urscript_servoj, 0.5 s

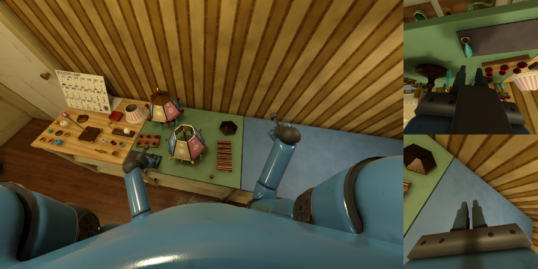R joints 28 0 128 0 -85 123, 489 -432 275, 60 -32 -74, 29 -77 57, 13. L joints 22 -13 107 23 -67 121, 459 277 80, 55 -18 -82, 51 84 16, 25. Torso joints 732. Base. Camera 99 -4 884, 54 -3 -84, -6 -100 0
servoj([0.4855, 0.0023, 2.2295, -0.0010, -1.4876, 2.1547]) # right
rq_move(220) # right
servoj([0.3757, -0.2235, 1.8713, 0.4073, -1.1759, 2.1039]) # left
rq_move(188) # left
set_torso([0.732])
set_base([0.000, 0.000, 0.0000])

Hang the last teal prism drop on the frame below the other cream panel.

servoj([0.3260, -0.2021, 1.8276, 0.3080, -1.1876, 2.4941]) # left
set_base([0.000, 0.000, -0.0001])
